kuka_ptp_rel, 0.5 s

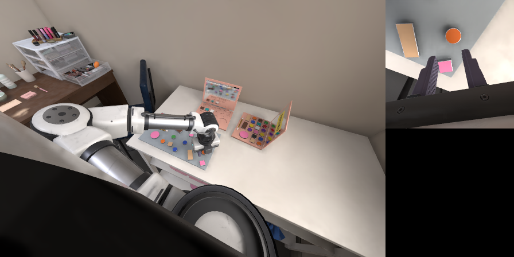R joints -89 105 103 141 -89 -70 -92, 531 110 59, 3 0 -100, 65 -76 2, 36. Torso joints 617. Base. Camera 238 32 622, 56 27 -78, 43 -90 0

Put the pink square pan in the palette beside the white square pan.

PTP_REL {A1 -2.31, A2 -0.44, A3 1.73, A4 4.06, A5 3.20, A6 0.49, A7 1.20}
